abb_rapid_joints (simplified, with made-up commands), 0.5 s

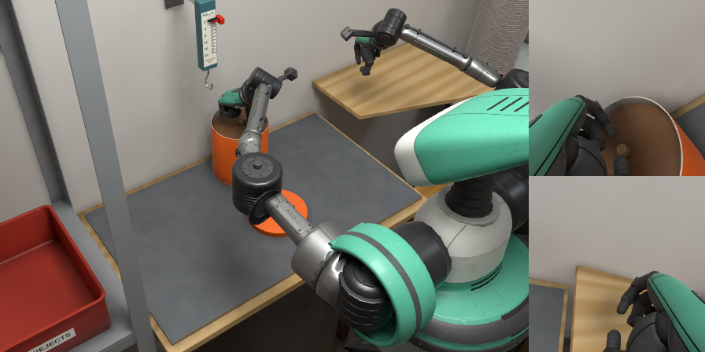R joints 91 56 -70 90 54 -86 57, 599 -345 263, 4 -3 -100, 88 -48 5, 11, tips 17 29 106, 18 66 108, 6 43 74, -10 40 66, -22 39 60. L joints 95 5 -90 51 60 -65 54, 688 -4 178, 5 0 -100, -100 -4 -5, 13, tips 17 -26 106, 17 -66 108, 6 -43 73, -10 -40 64, -21 -39 59. Torso joints 313. Base. Camera -295 696 1111, 57 -46 -68, -61 -79 3
T_ROB_R: MoveAbsJ [90.5,56.4,-70.1,89.8,53.9,-86.4,57.0], v10, fine, tool0;
T_ROB_R: g_MoveTo 11.1;
T_ROB_R: Set_thumb [17.4,28.6,106.2];
T_ROB_R: Set_index [17.8,65.7,108.1];
T_ROB_R: Set_middle [6.0,43.5,74.3];
T_ROB_R: Set_ring [-9.6,39.9,66.0];
T_ROB_R: Set_little [-21.5,38.7,59.6];
T_ROB_L: MoveAbsJ [94.7,5.4,-89.8,50.5,59.6,-65.0,54.0], v10, fine, tool0;
T_ROB_L: g_MoveTo 13.4;
T_ROB_L: Set_thumb [17.4,-26.2,106.5];
T_ROB_L: Set_index [17.5,-66.0,107.6];
T_ROB_L: Set_middle [6.1,-43.2,73.4];
T_ROB_L: Set_ring [-10.0,-40.0,63.9];
T_ROB_L: Set_little [-21.4,-39.1,58.8];
Set_torso [312.6];
Set_base [0.0,0.0,0.0];

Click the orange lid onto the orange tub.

T_ROB_R: g_MoveTo 10.8;
T_ROB_R: Set_thumb [17.6,29.1,106.3];
T_ROB_R: Set_index [17.7,65.7,108.1];
T_ROB_R: Set_middle [5.7,43.8,73.6];
T_ROB_R: Set_ring [-9.7,40.4,65.8];
T_ROB_R: Set_little [-21.2,39.2,59.2];
T_ROB_L: MoveAbsJ [95.2,5.2,-89.4,50.0,59.9,-65.4,53.4], v20, fine, tool0;
T_ROB_L: g_MoveTo 12.0;
T_ROB_L: Set_thumb [17.4,-27.3,106.4];
T_ROB_L: Set_index [17.5,-65.8,107.5];
T_ROB_L: Set_middle [6.0,-43.4,73.5];
T_ROB_L: Set_ring [-10.0,-40.0,65.9];
T_ROB_L: Set_little [-21.1,-39.1,58.9];
